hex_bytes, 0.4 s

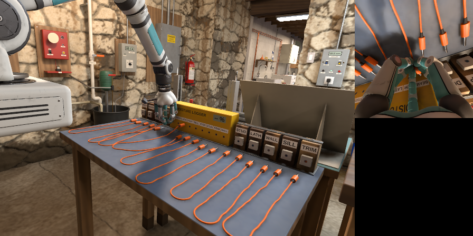R -36 264 979, 11 99 12, 48 -16 87, 15, tips 0 -15 146, 11 -4 145, 12 11 147, -12 9 146, -8 -4 143. Base. Camera 1074, 1 24 97, 100 -6 0

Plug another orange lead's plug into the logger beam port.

8027F6793800800800D468007658228A77CE83187389E83878289B8387507CC833800800800
